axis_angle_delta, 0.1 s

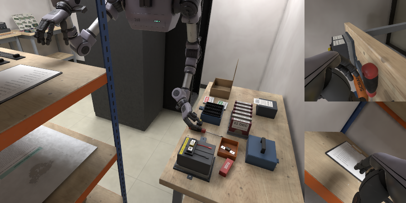R 536 -224 543, 26 -1 -97, 97 5 26, 96, tips 15 -12 123, 26 105 124, 5 106 125, -16 106 122, -40 102 103. L 209 374 49, 6 87 -48, -100 7 0, 46, tips 15 -16 124, 23 -77 125, 5 -77 125, -11 -40 66, -27 -38 59. Base. Camera 1144 476 755, -79 -33 -52, -39 92 0

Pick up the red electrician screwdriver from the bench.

right position: 0.0 0.0 0.0
left position: 0.0 0.0 2.6; rotation: -0.89 -0.08 0.45 1.1; thumb: 0.0 0.0 0.0; index: 0.0 -0.1 0.0; middle: 0.0 0.0 0.0; ring: 0.0 0.0 0.0; little: -0.1 0.0 0.0
base: 0.0 0.0 0.0
